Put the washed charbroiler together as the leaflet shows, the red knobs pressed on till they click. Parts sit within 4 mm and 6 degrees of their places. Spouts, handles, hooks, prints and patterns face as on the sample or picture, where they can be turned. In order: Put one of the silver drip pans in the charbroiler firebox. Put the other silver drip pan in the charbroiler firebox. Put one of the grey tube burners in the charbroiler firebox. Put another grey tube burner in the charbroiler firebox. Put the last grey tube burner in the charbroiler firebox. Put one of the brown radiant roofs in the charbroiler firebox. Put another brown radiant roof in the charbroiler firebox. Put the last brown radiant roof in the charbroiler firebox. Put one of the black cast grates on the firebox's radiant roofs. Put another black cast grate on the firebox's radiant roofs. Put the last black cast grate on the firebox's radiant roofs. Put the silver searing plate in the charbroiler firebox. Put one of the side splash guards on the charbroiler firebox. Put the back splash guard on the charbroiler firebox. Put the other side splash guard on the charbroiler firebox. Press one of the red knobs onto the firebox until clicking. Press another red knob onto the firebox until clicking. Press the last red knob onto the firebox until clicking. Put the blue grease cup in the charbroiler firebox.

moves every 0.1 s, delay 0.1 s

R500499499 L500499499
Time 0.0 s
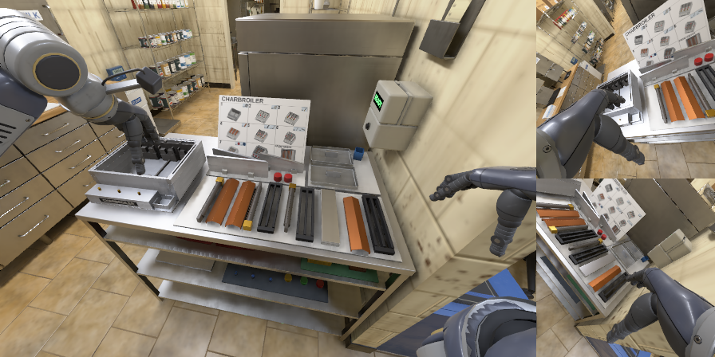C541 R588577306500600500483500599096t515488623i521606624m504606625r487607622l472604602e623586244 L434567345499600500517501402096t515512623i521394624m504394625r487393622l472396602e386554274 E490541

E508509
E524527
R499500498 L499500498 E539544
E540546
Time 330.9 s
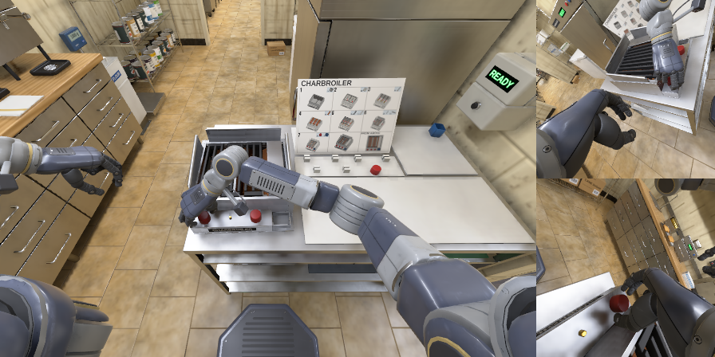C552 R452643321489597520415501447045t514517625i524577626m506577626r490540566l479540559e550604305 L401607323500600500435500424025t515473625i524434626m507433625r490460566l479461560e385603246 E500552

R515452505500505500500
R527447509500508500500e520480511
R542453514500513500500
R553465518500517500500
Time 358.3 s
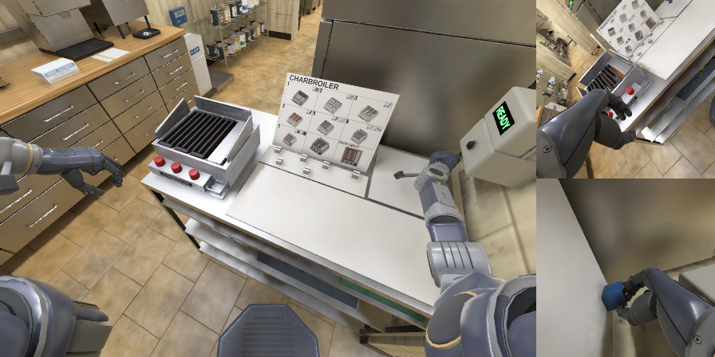C552 R670654377574566513527454584014t515533624i524561625m506561625r490540566l478539560e597613277 L401607323500600500435500424025t515473625i524434626m507433625r490460566l479461560e385603246 E500552

hold
hold
Rt500504500i500496500
R500502499
Rt500504500i500495500
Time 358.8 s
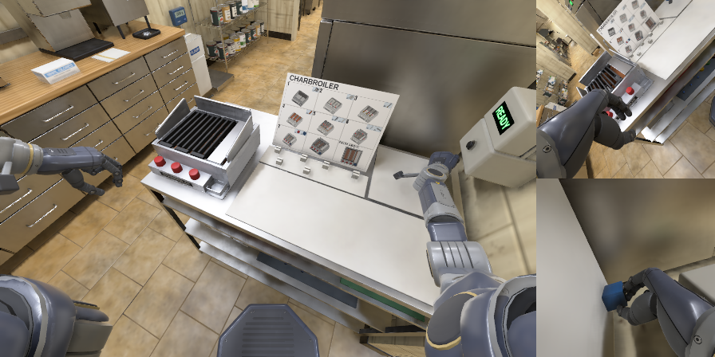C552 R670654377574566513527453584012t515534624i524561626m506562625r490540566l478539560e597613277 L401607323500600500435500424025t515473625i524434626m507433625r490460566l479461560e385603246 E500552

Rt500504500i500494500
Rt500499500i500493499
Ri500492499
Rt500502499i500497499
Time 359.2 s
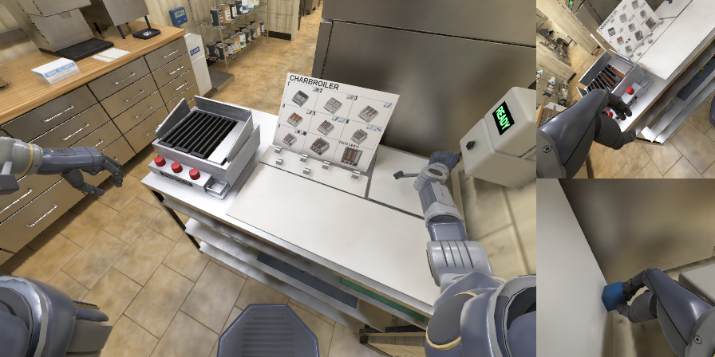C552 R670654378574566513527453584008t515536624i524556626m506562625r490540566l478539560e597613278 L401607323500600500435500424025t515473625i524434626m507433625r490460566l479461560e385603246 E500552

Rt500509498i499496498m500496499r500500499l500500499
Rr500500497l501500497
hold
Rt501505498r500500497l501500497
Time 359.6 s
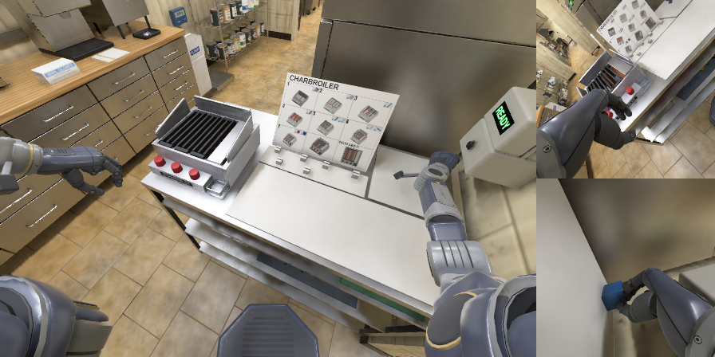C552 R670654377574566513527453584005t515538624i523555625m506562625r490540564l479539558e597613278 L401607323500600500435500424025t515473625i524434626m507433625r490460566l479461560e385603246 E500552

Rm500496498r500501498l500501498
hold
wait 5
R499499499502499502500t500503500i500498500m500499500
R500497498505499504500t500501500i500499500m500499500
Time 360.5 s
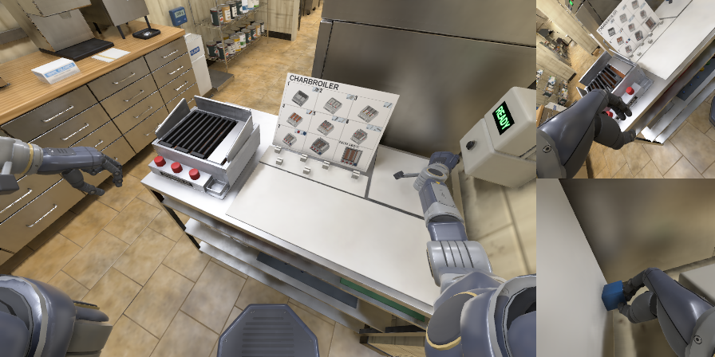C552 R670654377574566514527453584004t515538624i523555625m506561625r490541561l479540555e597613278 L401607323500600500435500424025t515473625i524434626m507433625r490460566l479461560e385603246 E500552

R500496498509499506500t500499500i500501500m500501500
R500496497511499508500t500497500i500503500m500503500
R499497497512498509500
R500498498513498509500i500501500m500499500
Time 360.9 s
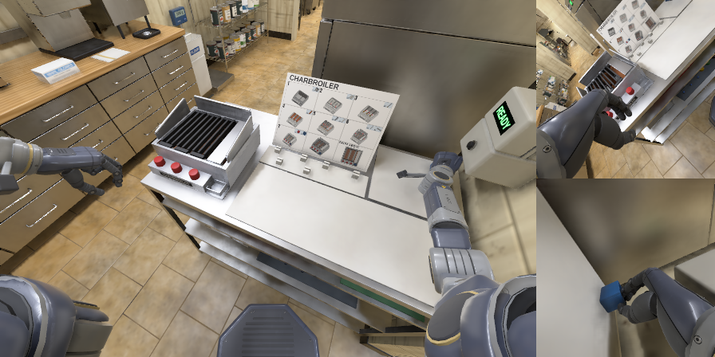C552 R670653377566571524530445578008t515536624i523557625m506563625r490541561l479540555e597615274 L401607323500600500435500424025t515473625i524434626m507433625r490460566l479461560e385603246 E500552

R500499498512498509500t500498500i500503500m500497500r500500502l500500502
R500500498511498509500t500498500i500503500l500499503
R500500499510498507500t500498500i500503500m500499500r500500502
R500501498508499505500m500500501r500500502
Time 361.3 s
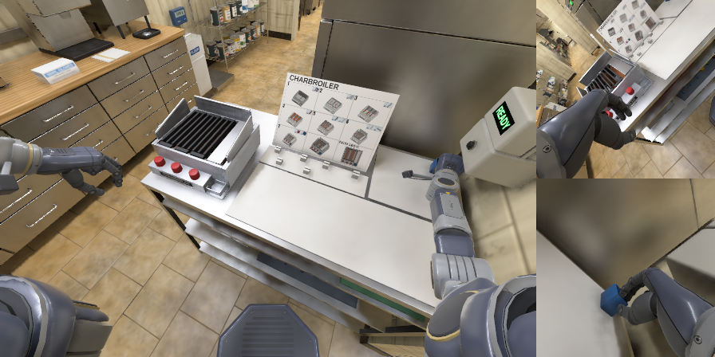C552 R669653378556573539536436568011t515534624i523560625m506561625r490541563l479540558e598616271 L401607323500600500435500424025t515473625i524434626m507433625r490460566l479461560e385603246 E500552

R500502498505499503500l500500501
R499502499t500499500r500500502l500500501
R500502499
hold
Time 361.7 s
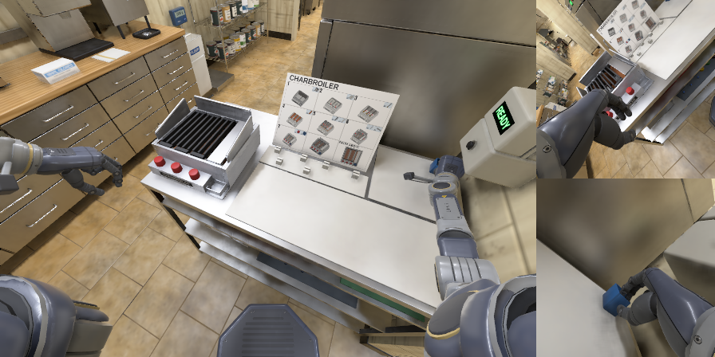C552 R669654378552573544537434565013t515533624i523561625m506561626r491541565l478539559e599616270 L401607323500600500435500424025t515473625i524434626m507433625r490460566l479461560e385603246 E500552

R500500499
hold
hold
hold
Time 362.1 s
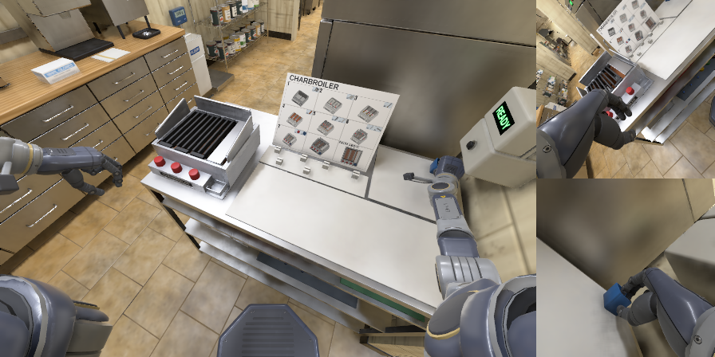C552 R669655378553573544537434565013t515532624i523561625m506561626r491541566l478539559e599615270 L401607323500600500435500424025t515473625i524434626m507433625r490460566l479461560e385603246 E500552

hold
R499499499
R499498499
hold
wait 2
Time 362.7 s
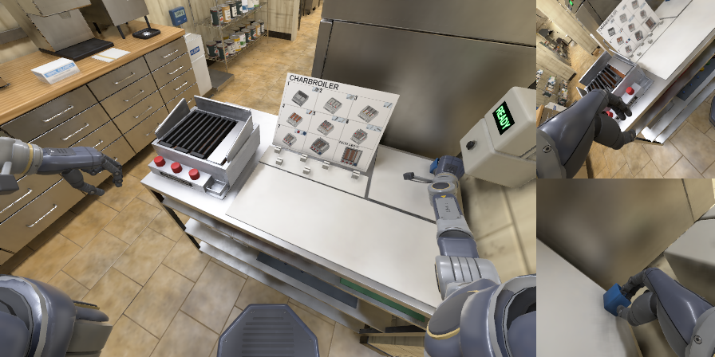C552 R669655378552573544537434565013t515532624i523561625m506561626r490541566l478539559e599615270 L401607323500600500435500424025t515473625i524434626m507433625r490460566l479461560e385603246 E500552

Rt500504500i500495500m500494500
hold
Rt500504501i500494500m500494500
Rt500502500i500494500m500500499
Rt500499500i500494500
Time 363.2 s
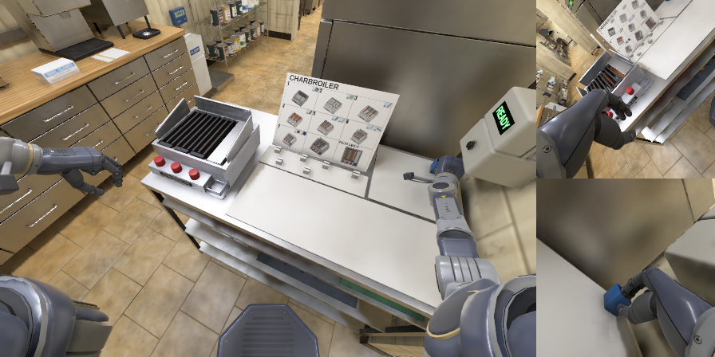C552 R669655378552573544537434565006t515535625i523556626m507556626r491541566l478539559e599615270 L401607323500600500435500424025t515473625i524434626m507433625r490460566l479461560e385603246 E500552

Rt501506498i500498499m500495498
Rt502512496i499498497m499491497r500500497l501500498
Ri499499498
Rt501510497i499498499m499495498l501501497
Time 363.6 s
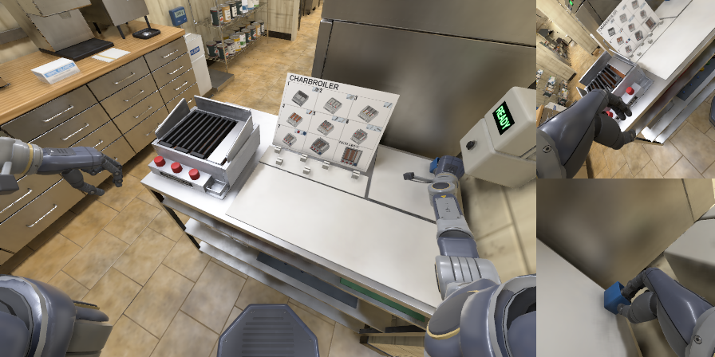C552 R669655378552573544538434565001t515537624i523552625m507554625r491541565l479539559e599615270 L401607323500600500435500424025t515473625i524434626m507433625r490460566l479461560e385603246 E500552

Rt500508498i499496499r499500497
Rl500500498
Rr500500497l500500498
hold
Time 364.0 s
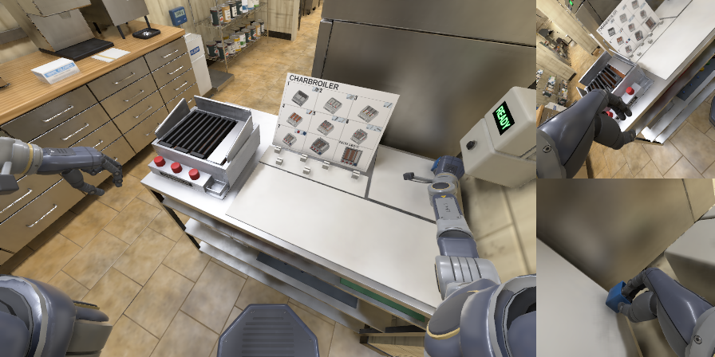C552 R669655378552573544537434565000t515539624i523553625m506553625r490541561l479540556e599615270 L401607323500600500435500424025t515473625i524434626m507433625r490460566l479461560e385603246 E500552

R499496499t500509497i499495498r500501497l500501498
R499491499m500495498l500501498
R494489498t500510497r500501497l500501498
R486490498l500501498
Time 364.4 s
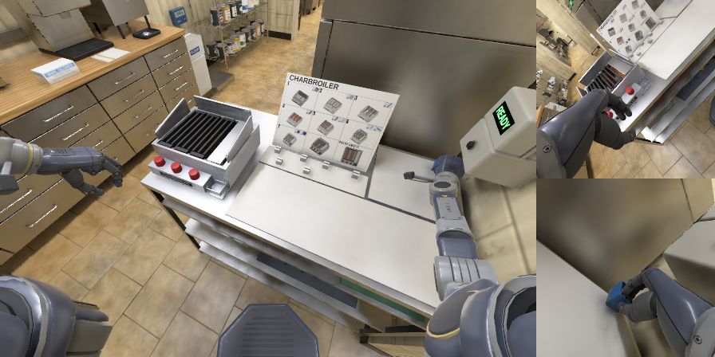C552 R669653378552573544538434565000t515539624i523553625m506554625r490541558l478541553e598616270 L401607323500600500435500424025t515473625i524434626m507433625r490460566l479461560e385603246 E500552

R473493497t501511496i499494498r500501498
R459496496t501512495m500494497
R451496494m500493497r499502499
R449491493
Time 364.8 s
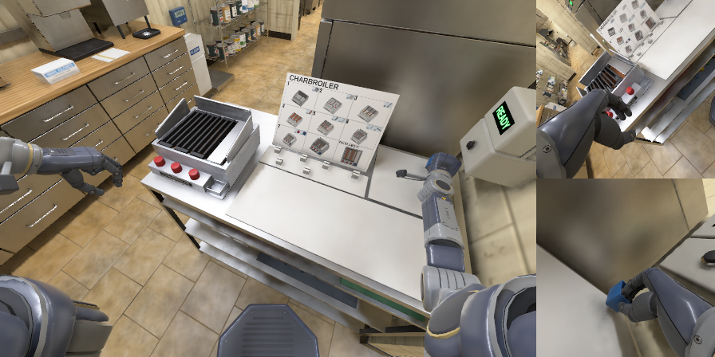C552 R657651377552573544538434565000t515539624i523553625m506554625r490542556l478542551e592623265 L401607323500600500435500424025t515473625i524434626m507433625r490460566l479461560e385603246 E500552

R450484492499500501500e487512483
R452478490498500502500e491509485
R450480487497500502500e487509486
R446489483496499502500
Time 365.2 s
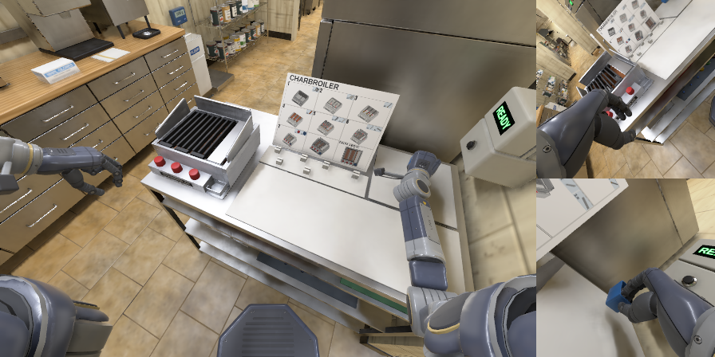C552 R636644374551574543539435566000t515539624i523553625m507553625r490543556l478542551e586629257 L401607323500600500435500424025t515473625i524434626m507433625r490460566l479461560e385603246 E500552

R442496482495499503500
R441498482495500503500
R440499482496500503500
R441499481496500502500
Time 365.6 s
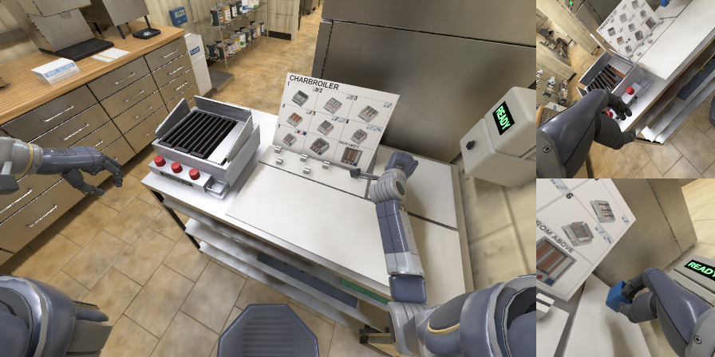C552 R610642366548579538541442570000t515539624i523553625m507553625r490543556l478542551e575634251 L401607323500600500435500424025t515473625i524434626m507433625r490460566l479461560e385603246 E500552

R441499481495500502500e485504494
R440499481495500503500e491502499
R440499482496500503500e494501503
R441499482496500503500e498500509
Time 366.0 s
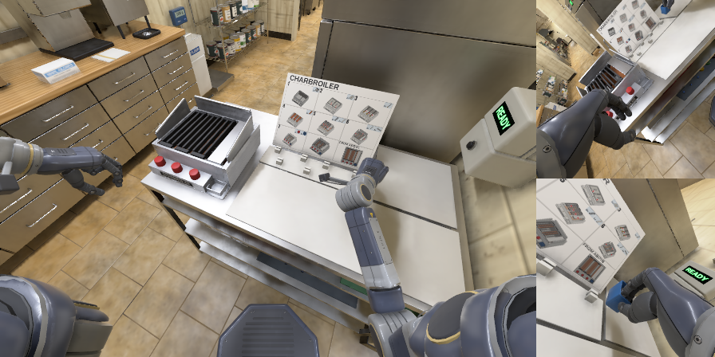C552 R584641358544584533543448574000t515539624i523553625m507553625r490543556l478542551e567637248 L401607323500600500435500424025t515473625i524434626m507433625r490460566l479461560e385603246 E500552

R441500482496500503500e502498515
R441502482496500502500e503497522
R447509483496500502500e501497523
R455518486497500502500
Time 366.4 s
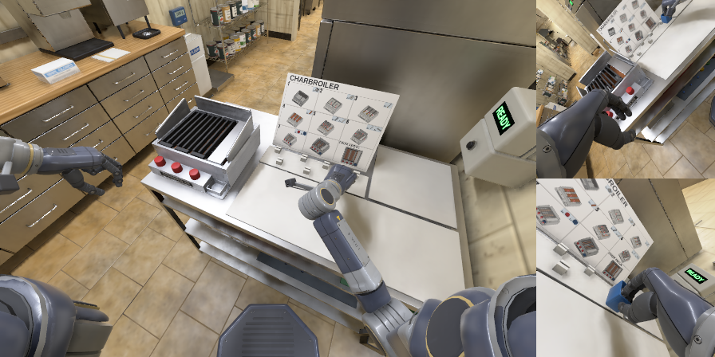C552 R557642350540587528544455577000t515539624i523553625m507553625r490543556l478542551e566636253 L401607323500600500435500424025t515473625i524434626m507433625r490460566l479461560e385603246 E500552

R468520490498500501500
R483515494499500501500
R494508497499500501500
hold
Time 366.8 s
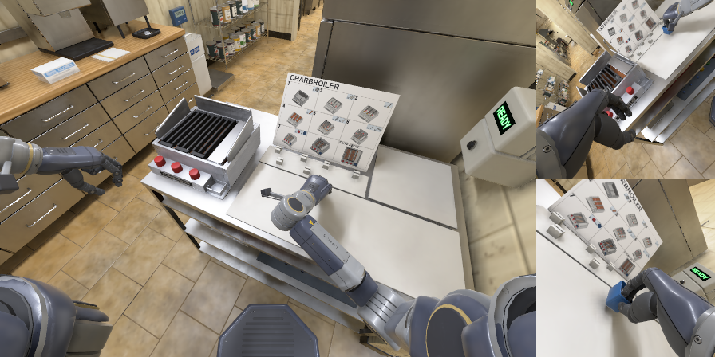C552 R542649345538589525545459579000t515539624i523553625m507553625r490543556l478542551e565636257 L401607323500600500435500424025t515473625i524434626m507433625r490460566l479461560e385603246 E500552

hold
hold
R500499499
hold
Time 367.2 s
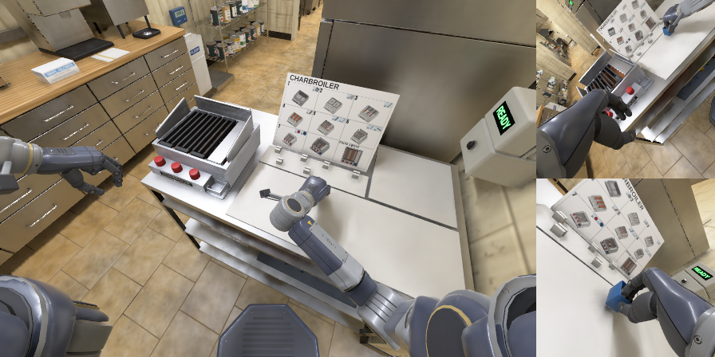C552 R542650345538589524545459579000t515539624i523553625m507553625r490543556l478542551e565636258 L401607323500600500435500424025t515473625i524434626m507433625r490460566l479461560e385603246 E500552

R501500499
R502501499500500501500
R501502499
R501502499
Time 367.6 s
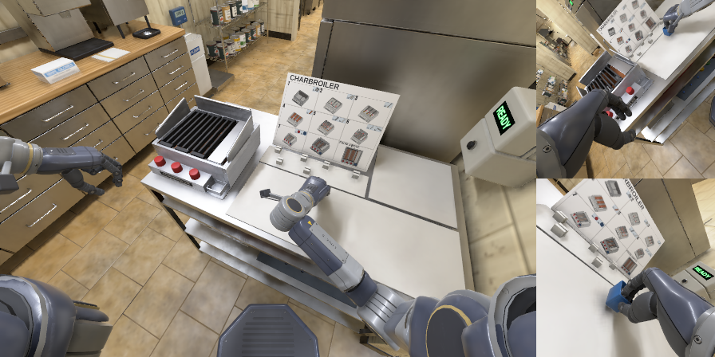C552 R542651345537590524546460579000t515539624i523553625m507553625r490543556l478542551e565636258 L401607323500600500435500424025t515473625i524434626m507433625r490460566l479461560e385603246 E500552

R501504499
R501506499
R501507499
R501507499
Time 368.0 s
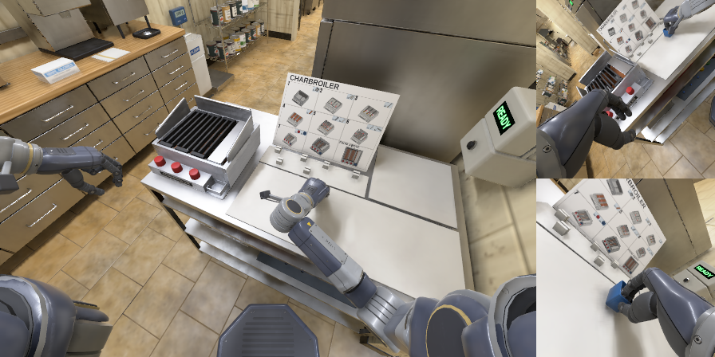C552 R542653345537590524546460580000t515539624i523553625m507553625r490543556l478542551e565636257 L401607323500600500435500424025t515473625i524434626m507433625r490460566l479461560e385603246 E500552

R501505499
R501503499
hold
hold
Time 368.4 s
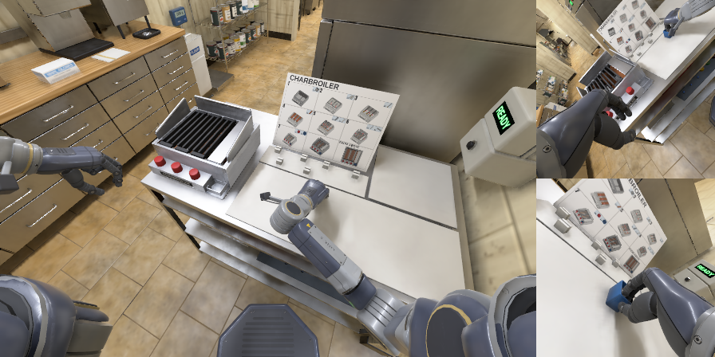C552 R542655345537590524546460579000t515539623i523553625m507553626r490543556l478542551e564636256 L401607323500600500435500424025t515473625i524434626m507433625r490460566l479461560e385603246 E500552

R501500500500500500500
hold
R501500499
hold
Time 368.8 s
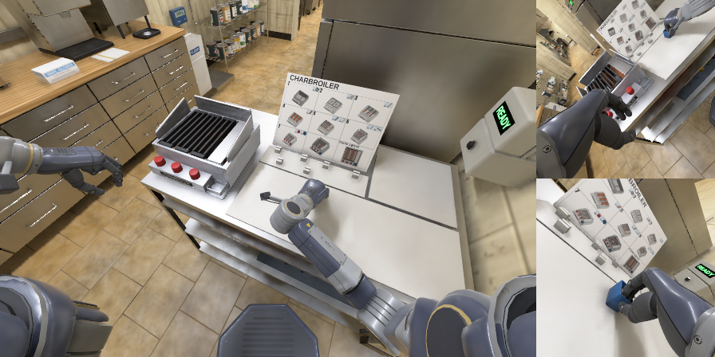C552 R542655345537590524546459579000t515539623i523553625m507553626r490543556l478542551e564636256 L401607323500600500435500424025t515473625i524434626m507433625r490460566l479461560e385603246 E500552

R501499499
hold
hold
hold
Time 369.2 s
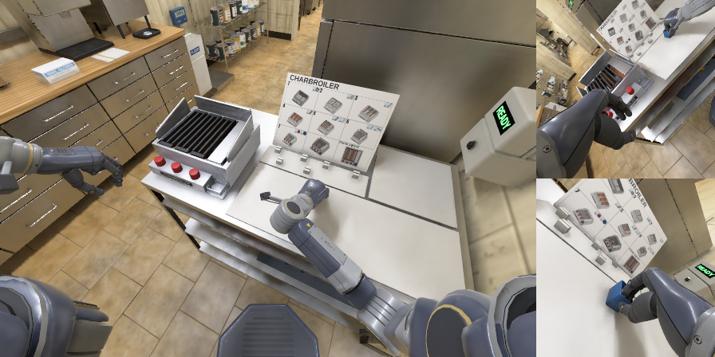C552 R542654345537590524546460579000t515539623i523553625m507553626r490543556l478542551e564636256 L401607323500600500435500424025t515473625i524434626m507433625r490460566l479461560e385603246 E500552

Rt501511497m499494497
R501500499t500505499i500497499m499497499
Rt500500499i500501500m500501500
Rt500499500i500502500m500501500
Rt500497500i500503500m500502500
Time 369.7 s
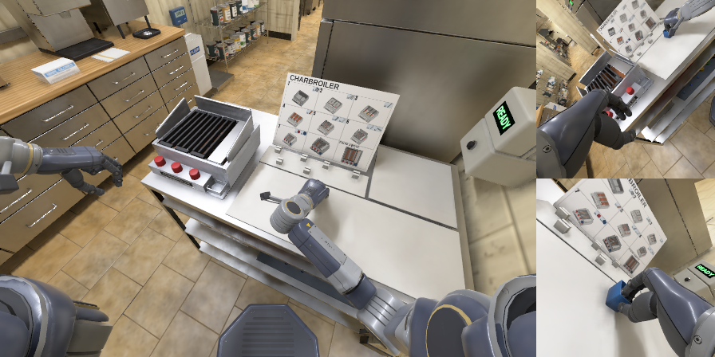C552 R542654345537590524546459579000t514539624i524553625m507554626r490543556l478542551e564636256 L401607323500600500435500424025t515473625i524434626m507433625r490460566l479461560e385603246 E500552

Rt500496500i500504500m500503500
Rt500494500i500506500m500507499r500498502l500499502
Rt500497500i500507500m500505499r500499504l501498503
Rr500498507l501498506
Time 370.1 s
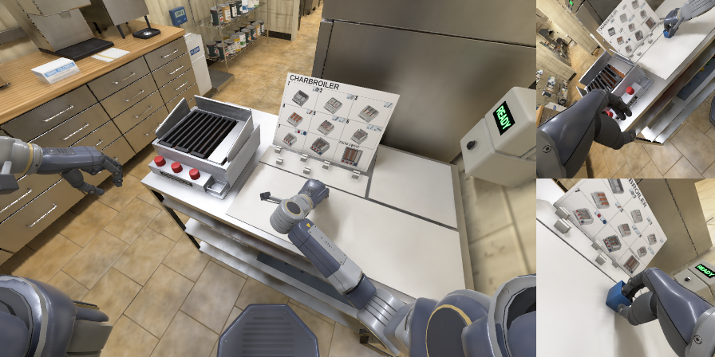C552 R542655345537590524546460579009t514534624i523558625m507558626r490543556l478542551e564636256 L401607323500600500435500424025t515473625i524434626m507433625r490460566l479461560e385603246 E500552

Rt501500501i500501500l500499503
Rr500500504l500500502
Rr500500502l500500502
Rr500500502
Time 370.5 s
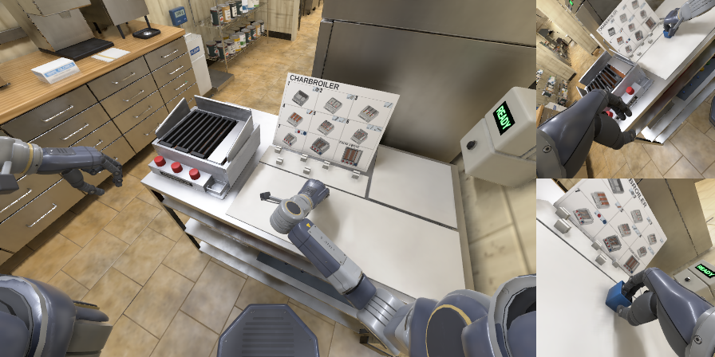C552 R542655345537590524546460579014t515533624i523562625m507561625r490541563l478540556e564636256 L401607323500600500435500424025t515473625i524434626m507433625r490460566l479461560e385603246 E500552

hold
Rr500500502l501500501
Rr500499501l501500501
Rr500499501
Rl500500501
R503500499
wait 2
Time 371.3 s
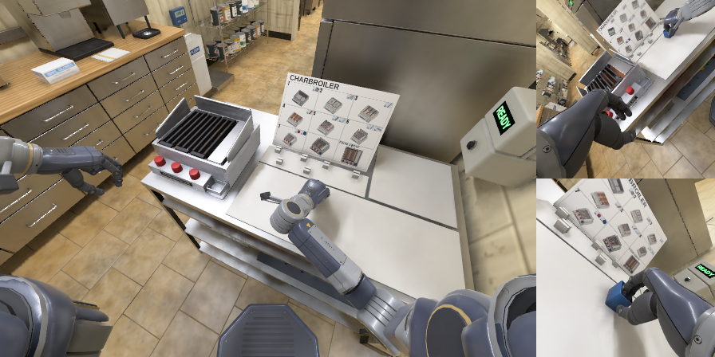C552 R542655345537590524546460579014t515533625i523561625m507561625r490540566l478539559e564636256 L401607323500600500435500424025t515473625i524434626m507433625r490460566l479461560e385603246 E500552

hold
R501498499
R501494499
R501484500
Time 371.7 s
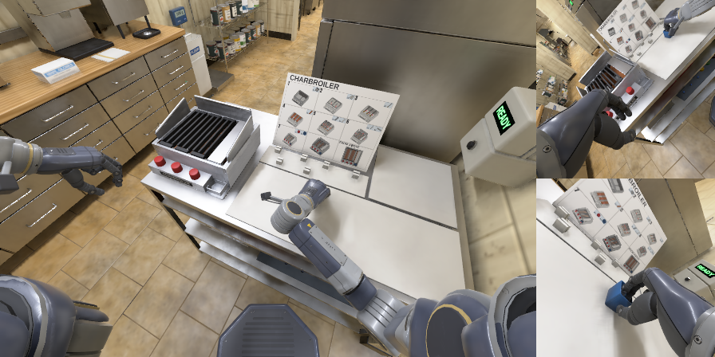C552 R542654345537590524546460579014t515533625i523561625m507561625r490540566l478539559e564636255 L401607323500600500435500424025t515473625i524434626m507433625r490460566l479461560e385603246 E500552

R501474500501499500500
R502464500501495500500
R502457499500490501500
R502454500501484501500
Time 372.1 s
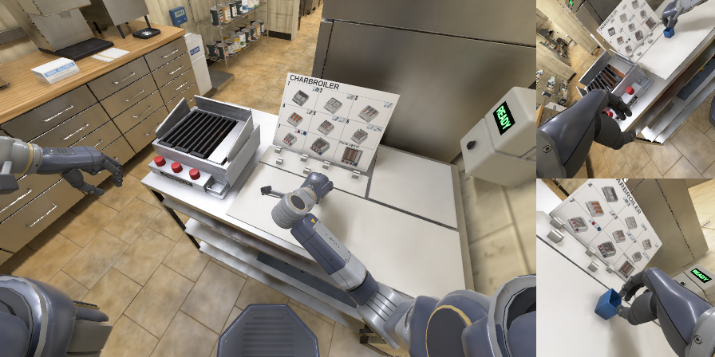C552 R542644346536589526543459580014t515533625i523561625m507561625r490540566l478539559e565635258 L401607323500600500435500424025t515473625i524434626m507433625r490460566l479461560e385603246 E500552

R503456502501479502500e510499499
R503463502501476502500e511499495
R503471503501475502500
R503483503501474502500
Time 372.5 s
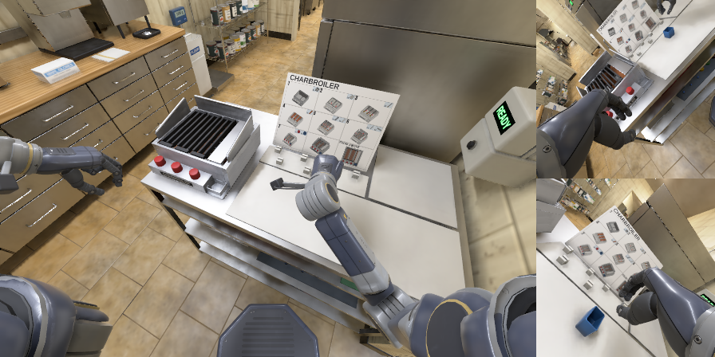C552 R542625347525590536519459589014t515533625i523561625m507561625r490540566l478539559e569635258 L401607323500600500435500424025t515473625i524434626m507433625r490460566l479461560e385603246 E500552

R503492503501474503500
R503497503501474503500
R503499503500473503500
R503500504500473503500
